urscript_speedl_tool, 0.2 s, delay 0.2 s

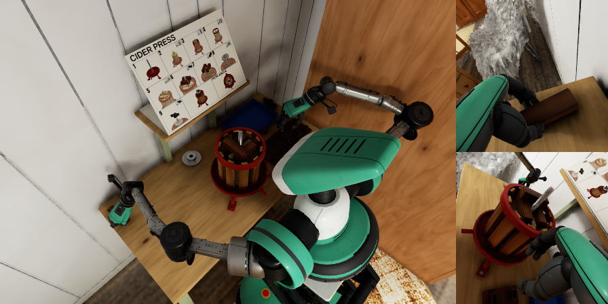R 234 866 779, -13 99 -1, -96 -13 -23, 39, tips 15 19 125, 24 73 125, 6 74 126, -10 41 66, -22 39 60. L -476 1138 512, -15 96 24, 56 -11 82, 27, tips 15 -25 124, 24 -68 125, 7 -68 125, -10 -40 63, -21 -39 57. Base. Camera 1168, -1 80 60, 100 1 0

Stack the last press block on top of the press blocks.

speedl(in_tool([-0.070, -0.081, 0.002, 0.08, 0.00, 0.13]), a=5) # right
rq_move(150) # right
set_thumb([0.000, 0.000, 0.000]) # right
set_index([0.000, 0.000, 0.000]) # right
set_middle([0.000, 0.000, 0.000]) # right
set_ring([0.000, 0.000, 0.000]) # right
set_little([0.000, 0.000, 0.000]) # right
speedl(in_tool([0.027, 0.023, -0.133, -0.03, -0.02, 0.13]), a=5) # left
rq_move(221) # left
set_thumb([0.000, 0.000, 0.000]) # left
set_index([0.000, 0.000, 0.000]) # left
set_middle([0.000, 0.000, 0.000]) # left
set_ring([0.001, 0.000, -0.014]) # left
set_little([-0.001, 0.000, -0.005]) # left
set_base([0.000, 0.000, 0.00])
